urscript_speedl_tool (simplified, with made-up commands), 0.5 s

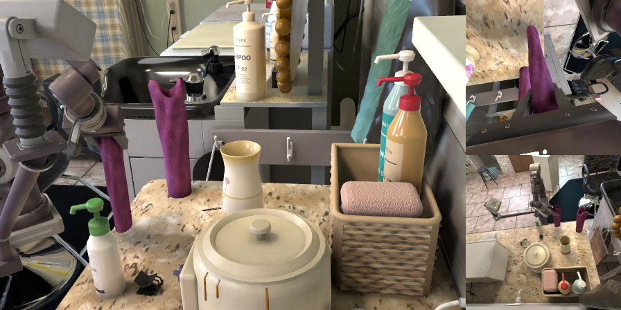R -288 413 1005, 2 70 72, -100 0 4, 42. Camera 645, -2 41 91, 100 5 0

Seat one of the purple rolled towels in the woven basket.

speedl(in_tool([-0.135, -0.081, -0.154, 0.48, 0.02, 0.47]), a=5)
rq_move(170)
